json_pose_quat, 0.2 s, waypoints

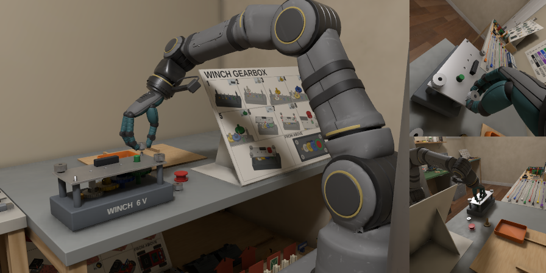R 513 91 112, 0 0 -100, 22 98 0, 15, tips 13 26 104, 20 54 105, 6 54 105. Base. Camera -160 508 290, 73 -65 -20, -67 -75 -1
{"arm": {"position": [0.513, 0.091, 0.112], "rotation": [0.000, 0.108, 0.994, 0.000], "gripper": 0.015, "thumb": [0.013, 0.026, 0.104], "index": [0.020, 0.054, 0.105], "middle": [0.006, 0.054, 0.105]}, "base": [0.000, 0.000, 0.000]}

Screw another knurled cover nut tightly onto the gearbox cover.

{"arm": {"position": [0.512, 0.091, 0.107], "rotation": [0.001, 0.110, 0.994, 0.000], "gripper": 0.001, "thumb": [0.014, 0.038, 0.100], "index": [0.019, 0.048, 0.103], "middle": [0.005, 0.049, 0.103]}, "base": [0.000, 0.000, 0.001]}
